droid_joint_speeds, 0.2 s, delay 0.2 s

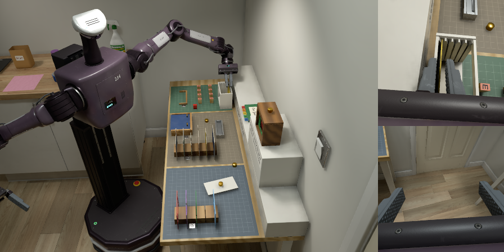R joints 117 137 -82 100 -74 29 -145, 289 -618 1080, 87 15 -46, 30 -92 25, 110. L joints 3 102 -49 58 -17 79 -137, 357 647 920, 44 -60 -67, -81 -59 0, 13. Torso joints 688. Base. Camera 1110 -780 1879, -47 63 -61, 82 56 -5

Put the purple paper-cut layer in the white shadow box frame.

[0.00, 0.00, 0.00, 0.00, 0.00, 0.00, 0.00, 0.00, 0.60, 0.32, -0.31, 0.56, -0.24, -0.22, 0.03, 0.88, 0.000, 0.000, 0.000, 0.00]
